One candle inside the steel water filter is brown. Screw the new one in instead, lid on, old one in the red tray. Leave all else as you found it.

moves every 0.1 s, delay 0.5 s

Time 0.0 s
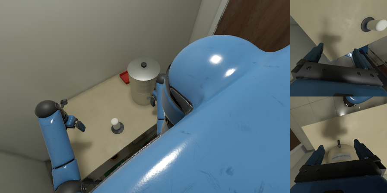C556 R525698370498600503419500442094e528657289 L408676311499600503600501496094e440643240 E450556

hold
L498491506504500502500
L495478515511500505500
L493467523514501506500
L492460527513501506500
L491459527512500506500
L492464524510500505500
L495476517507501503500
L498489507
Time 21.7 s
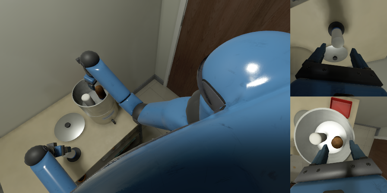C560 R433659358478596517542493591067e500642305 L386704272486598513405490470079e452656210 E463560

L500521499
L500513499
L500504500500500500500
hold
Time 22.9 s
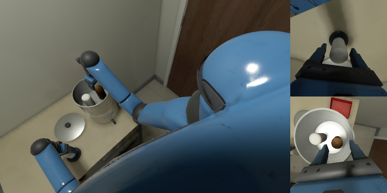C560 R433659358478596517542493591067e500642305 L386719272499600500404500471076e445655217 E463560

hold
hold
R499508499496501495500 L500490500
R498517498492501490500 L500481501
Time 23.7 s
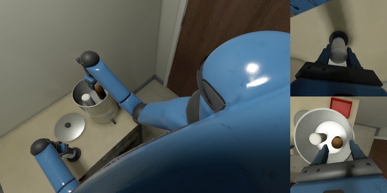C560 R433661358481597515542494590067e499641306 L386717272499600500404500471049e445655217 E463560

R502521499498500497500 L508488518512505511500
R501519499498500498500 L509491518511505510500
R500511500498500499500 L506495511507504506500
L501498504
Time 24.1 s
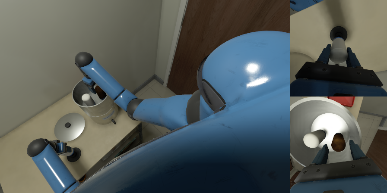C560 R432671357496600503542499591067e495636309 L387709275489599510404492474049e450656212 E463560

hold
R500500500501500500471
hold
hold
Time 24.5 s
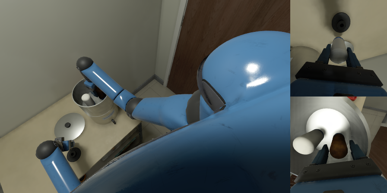C560 R432679357500600500542500591067e494636310 L390705282477594525404482479049e455656207 E463560

hold
hold
hold
hold
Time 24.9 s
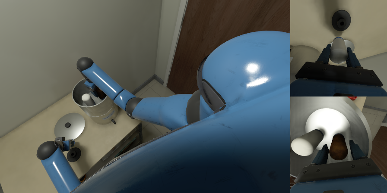C560 R432679357500600500542500591067e494636309 L390705282477594526404482479049e456656206 E463560

hold
R500502500500495500500
R500503500500486500500
R500504500500469500500
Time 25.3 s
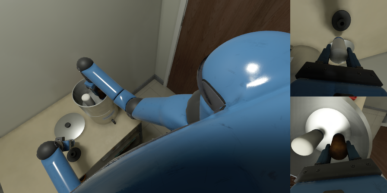C560 R432679357500600500542500591048e494636309 L390705282477594526404482479049e455656207 E463560

R500504500500454500500
R500504500500447500500
R500504500500445500500 L500500501
R500503501500446500500
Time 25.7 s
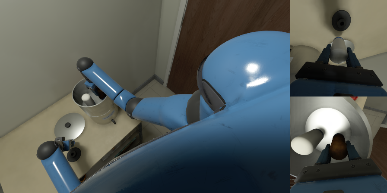C560 R432679358500600500534500594048e494636310 L390705282477594526404482479049e455656207 E463560

R500503501500446500500
R500502501500446500500
R500501501500446500500
R500500501500446500500
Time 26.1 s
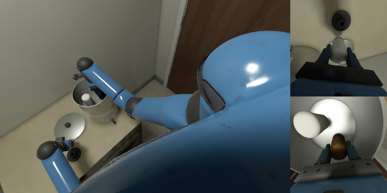C560 R432679358500600500460500592048e494636310 L390705282477594526404482479049e455656207 E463560

R500500501500446500500
R500500501500446500500
R500500501500446500500
R499500501500447500500
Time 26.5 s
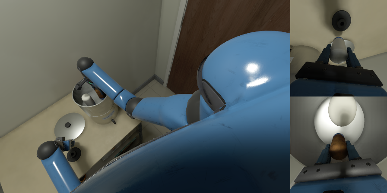C560 R432679357500600500406500533048e494636310 L390705282477594526404482479049e455656207 E463560

R499500501501447500500
R499500501501446500500
R499500501500446500500
R499500501500446500500
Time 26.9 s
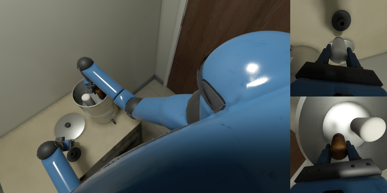C560 R432679357500600500411500453048e494636310 L390705282477594526404482479049e455656207 E463560

R499500501501446500500
R499500501500447500500
R499500501500447500500
R499500500500446500500
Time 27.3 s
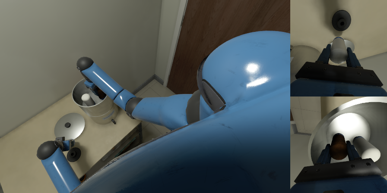C560 R432679357500600500473500404048e494636310 L390705282477594526404482479049e455656207 E463560

R499500500500446500500
R499500500500447500500
R499500500500447501500
R499500500500447500500
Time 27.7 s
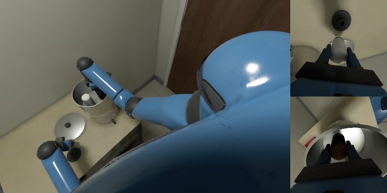C560 R432678357500600500553500415048e494636310 L390705282477594526404482479049e455656207 E463560

R499500500500447500500
R499500500500446500500
R500500500500450500510
R500500500500470500500
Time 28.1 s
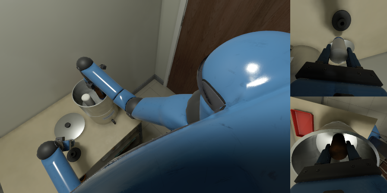C560 R432678357500600500598500481048e494636309 L390705282477594526404482479049e455656207 E463560

R500500500500490500500
hold
hold
hold
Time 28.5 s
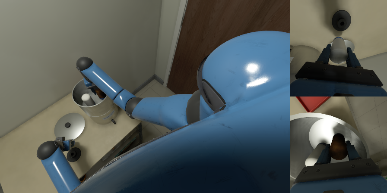C560 R432678357500600500582500557048e494636309 L390705282477594526404482479049e455656207 E463560

R500500500500523500500
R500500500500547500500
R500499500500554500500
R500499500500554500500
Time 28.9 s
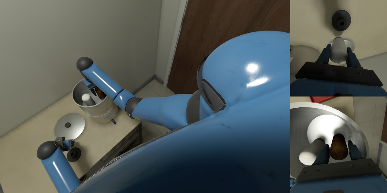C560 R432678357500600500577500564058e494636309 L390705282477594526404482479049e455656206 E463560

R500500500500554500500
R501500499500554500500
R501499499500554500500
R500499500500554500500
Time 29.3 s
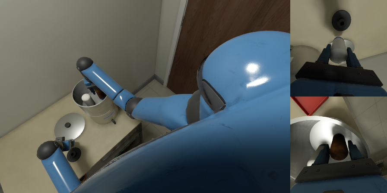C560 R432678357500600500599500513058e494636309 L390705282477594526404482479049e455656207 E463560

R500500500500554500500
R500500500500554500500
R500500500500554500500
R500499500500554500500
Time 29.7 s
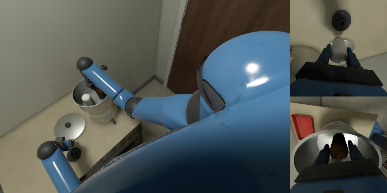C560 R432678357500600500576500436058e494636309 L390705282477594526404482479049e455656207 E463560

R501499499500554500500
R501500499500554500500
R500500500500554500500
R500500500500554500500
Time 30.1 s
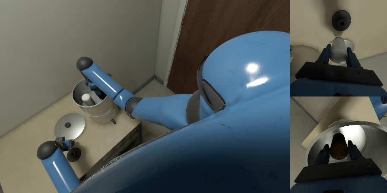C560 R432678357500600500503500400058e494636310 L390705282477594526404482479049e455656207 E463560

R500499500500554500500
R500499500500554500500
R500500500500554500500
R501500500500554500500
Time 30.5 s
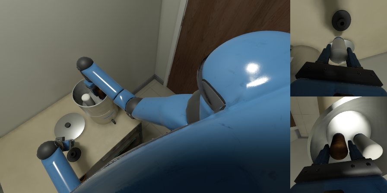C560 R432678357500600500428500430058e494636310 L390705282477594526404482479049e455656207 E463560

R501499500500554500500
R500499499500554500500
R500500499500554500500
R500500500501554500500
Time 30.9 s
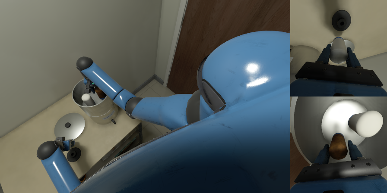C560 R432678357500600500400500506058e494636310 L390705282477594526404482479049e455656207 E463560

R500500500501554500500
R500499500500554500500
R501499500500554500500
R501500500500550500500
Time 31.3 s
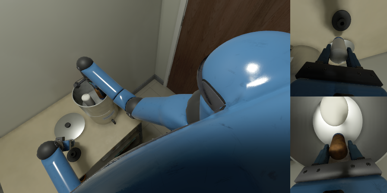C560 R432678357500600500438500579058e494636310 L390705282477594526404482479049e455656207 E463560

R500500499500531501500
hold
R500500500500501500500
R500500500500500500480
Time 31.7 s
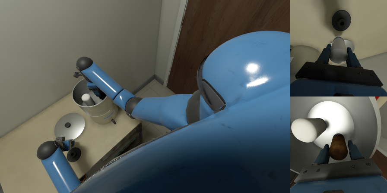C560 R432678357500600500517500599058e494636310 L390705282477594526404482479049e455656207 E463560

hold
hold
hold
hold
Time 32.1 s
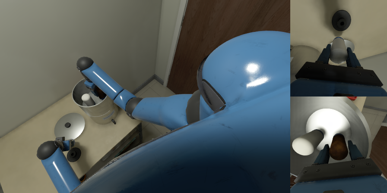C560 R432678357500600500543500590058e494636309 L390705282477594526404482479049e455656207 E463560

hold
hold
hold
R501499500500476500500
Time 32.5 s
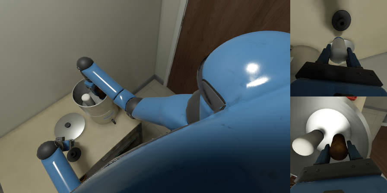C560 R432678357500600500543500590049e494636309 L390705282477594526404482479049e455656207 E463560

R501499500500453500500
R501499500500447500500
R501499500500446500500
R501499501501446500500
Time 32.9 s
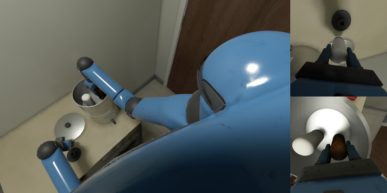C560 R432678357500600500543500590048e494636309 L390705282477594526404482479049e455656207 E463560

R501499501501446500500
R501499501501446500500
R500499501501446500500
R500499502501446500500
